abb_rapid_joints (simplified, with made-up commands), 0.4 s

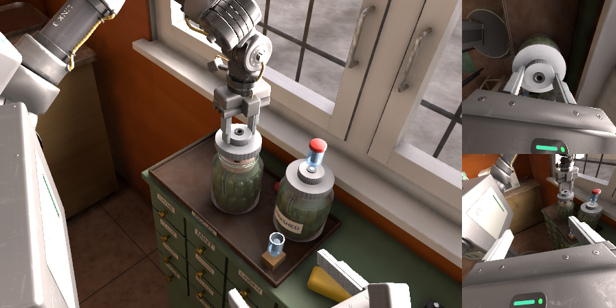R joints 69 68 -26 124 -53 51 -88, 380 -227 383, -7 94 -32, 100 7 0, 110. L joints 129 23 -120 102 -70 32 82, 521 200 223, -1 0 -100, 99 13 -1, 55. Torso joints 735. Camera 214 -415 803, 31 66 -69, 92 -39 5
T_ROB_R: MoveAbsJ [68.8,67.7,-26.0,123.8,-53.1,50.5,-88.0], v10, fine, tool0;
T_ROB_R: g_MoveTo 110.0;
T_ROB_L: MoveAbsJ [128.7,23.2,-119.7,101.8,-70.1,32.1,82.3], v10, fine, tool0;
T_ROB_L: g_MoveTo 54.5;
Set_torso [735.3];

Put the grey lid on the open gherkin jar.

T_ROB_R: MoveAbsJ [68.7,67.7,-26.0,123.7,-53.1,50.6,-88.1], v10, fine, tool0;
T_ROB_L: MoveAbsJ [128.4,22.7,-119.5,101.3,-70.1,32.0,83.1], v10, fine, tool0;
T_ROB_L: g_MoveTo 45.3;
